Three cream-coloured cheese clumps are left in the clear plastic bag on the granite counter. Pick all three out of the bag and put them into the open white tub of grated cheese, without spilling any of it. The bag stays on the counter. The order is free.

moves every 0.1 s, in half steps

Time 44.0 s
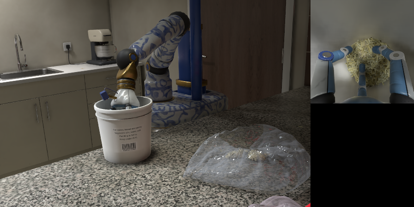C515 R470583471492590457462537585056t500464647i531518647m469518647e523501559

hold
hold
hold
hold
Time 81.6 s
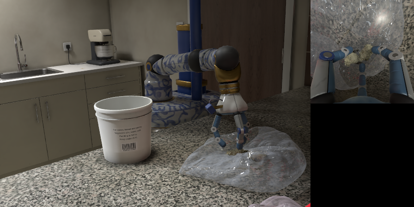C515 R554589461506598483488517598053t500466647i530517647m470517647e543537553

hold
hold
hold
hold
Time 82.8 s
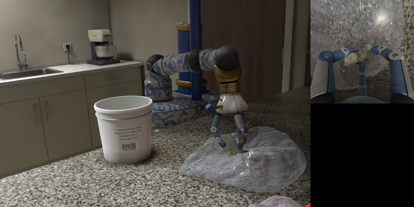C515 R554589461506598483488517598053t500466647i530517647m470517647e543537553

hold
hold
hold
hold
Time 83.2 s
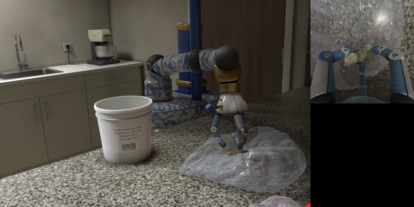C515 R554589461506598483488517598053t500466647i530517647m470517647e543537553

hold
hold
hold
hold
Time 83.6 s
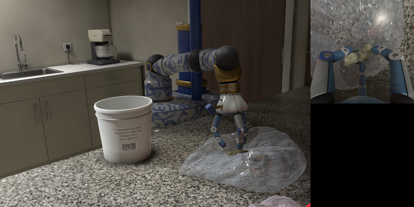C515 R554589461506598483488517598053t500466647i530517647m470517647e543537553

hold
hold
hold
hold
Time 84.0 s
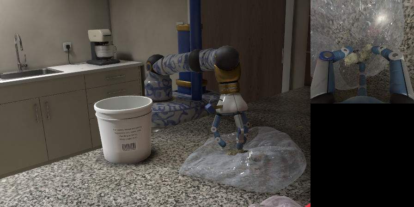C515 R554589461506598483488517598053t500466647i530517647m470517647e543537553

hold
hold
hold
hold
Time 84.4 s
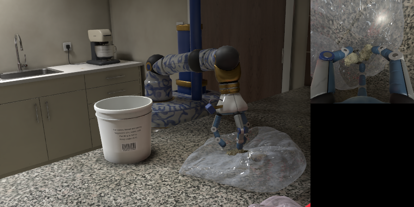C515 R554589461506598483488517598053t500466647i530517647m470517647e543537553

hold
hold
hold
hold
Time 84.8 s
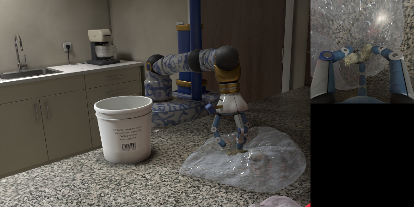C515 R554589461506598483488517598053t500466647i530517647m470517647e543537553

hold
hold
hold
hold
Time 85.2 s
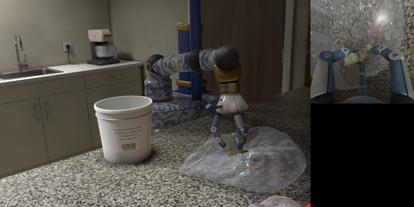C515 R554589461506598483488517598053t500466647i530517647m470517647e543537553

hold
hold
hold
hold
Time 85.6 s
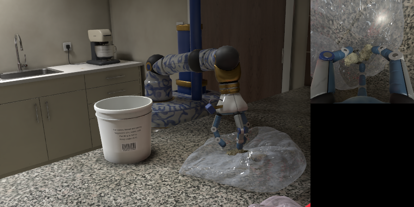C515 R554589461506598483488517598053t500466647i530517647m470517647e543537553

hold
hold
hold
hold
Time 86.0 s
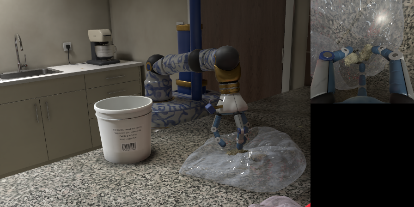C515 R554589461506598483488517598053t500466647i530517647m470517647e543537553

hold
R500504502502496500500t500497500i503501500m497502500
R500510504504492502500t500495500i504502500m496502500
R501518506504490504500t500496500
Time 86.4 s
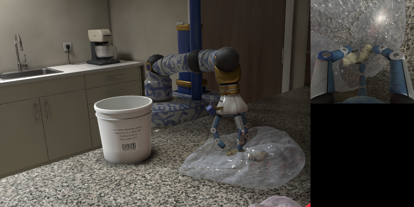C515 R554590462505599485485516598059t500462647i532518647m468519647e542538552

R501522508504488504500
R501526508504488504500e495502492
R500526504504492502500
R500520502
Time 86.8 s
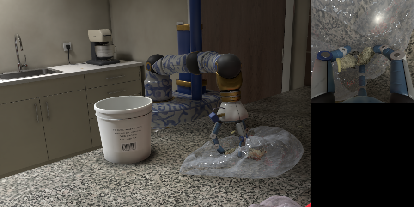C515 R554595463505599488478512597061t500461647i534519647m466519647e541539551

R500514500
hold
R500504500i500501500
Rm500501500
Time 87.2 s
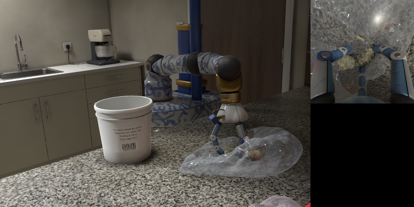C515 R554596463504599488478512597061t500461647i534519646m466519647e541539551

hold
hold
hold
hold
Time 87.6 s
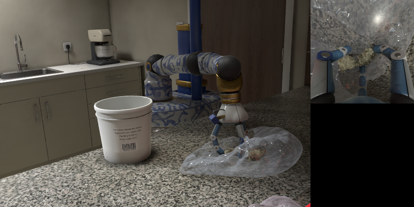C515 R554596463504599488478512597062t500461647i534519646m466520647e541539551

hold
Ri501502501
hold
hold
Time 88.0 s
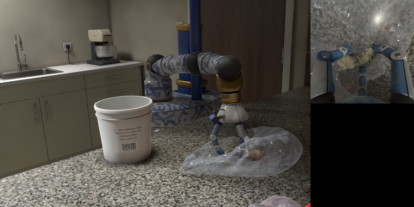C515 R554596463504599488478512597062t500461647i534519646m466520647e541539551

hold
hold
hold
hold
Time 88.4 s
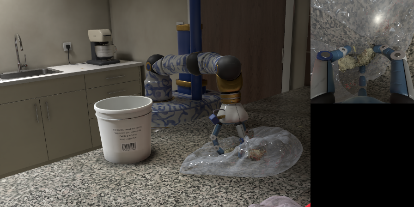C515 R554596463504599488478512597062t500461647i534519646m466520647e541539551

Ri501503501
hold
hold
hold
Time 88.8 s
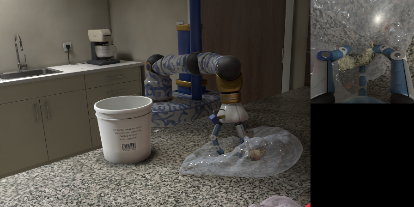C515 R554596463504599488477512597062t500461647i534519646m466520647e541539551

hold
hold
hold
Ri501503501
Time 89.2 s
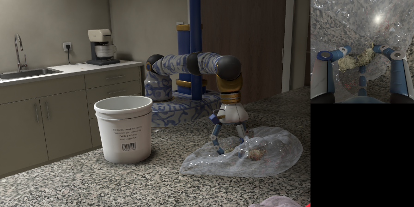C515 R554596463504599488477512597062t500461647i534519647m466520647e541539551

hold
hold
hold
Ri501504501
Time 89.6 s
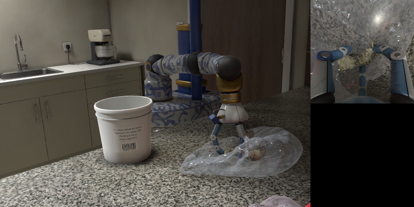C515 R554596463504599488477512597062t500461647i534519647m466520647e541539551

hold
hold
hold
hold
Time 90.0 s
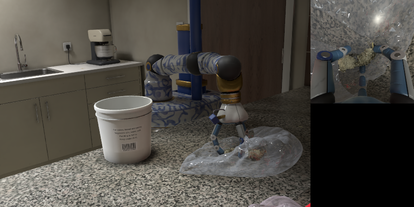C515 R554596463504599488477512597062t500461647i534519647m466520647e541539551

hold
hold
hold
hold
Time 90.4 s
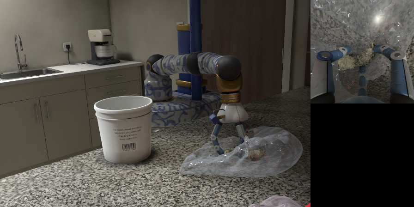C515 R554596463504599488477512597062t500461647i534519647m466520647e541539551

hold
hold
hold
hold
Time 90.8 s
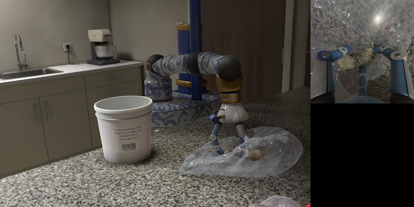C515 R554596463504599488477512597062t500461647i534519647m466520647e541539551

Ri502504501
hold
hold
hold
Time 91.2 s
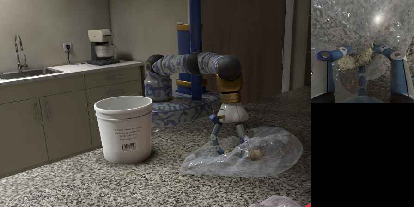C515 R554596463504599488477512597062t500461647i534519647m466520647e541539551

hold
hold
hold
hold
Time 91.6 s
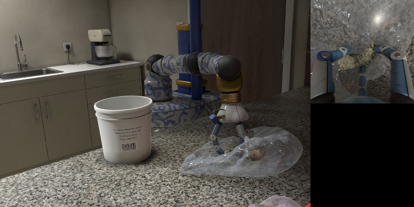C515 R554596463504599488477512597062t500461647i534519647m466520647e541539551

hold
hold
hold
hold
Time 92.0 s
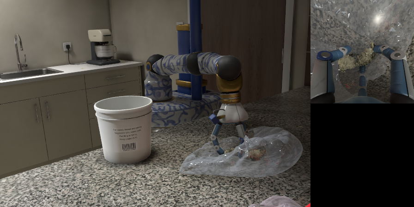C515 R554596463504599488477512597062t500461647i534519647m466520647e541539551

hold
hold
Ri502505501
hold
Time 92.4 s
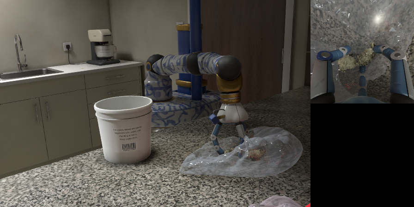C515 R554596463504599488477512597062t500461647i534519647m466520647e541539551

hold
hold
hold
hold
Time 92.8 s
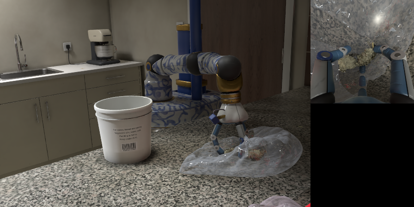C515 R554596463504599488477512597062t500461647i534520647m466520647e541539551

Ri502504500
hold
R500504500
Ri502504501
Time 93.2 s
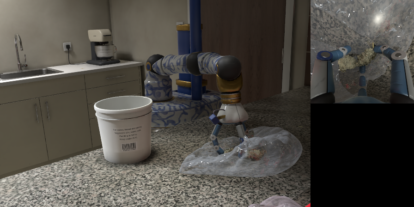C515 R555596463504599488477512597062t500461647i534520646m466520647e541539551

Rm500499500
hold
hold
Ri502503501
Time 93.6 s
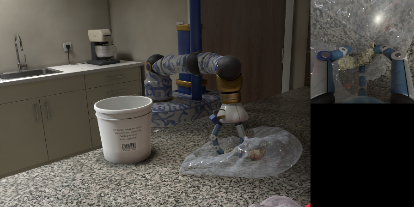C515 R555596463504599488477512597062t500461647i534520646m466519647e541539551

hold
hold
R500502500t500503500i500501501m502499500
R500500500t500506500i494497501m504498500
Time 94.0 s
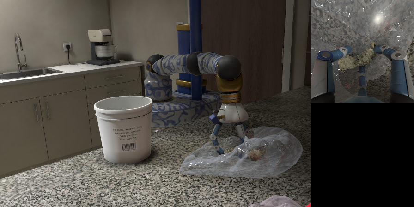C515 R555596463504599488477512597061t500462647i534520646m467519647e541539551

Ri491495500m504498500
Rt500506500i496497500m504498500
Rt500505500i495497500m504498500
Ri496498500m505498500
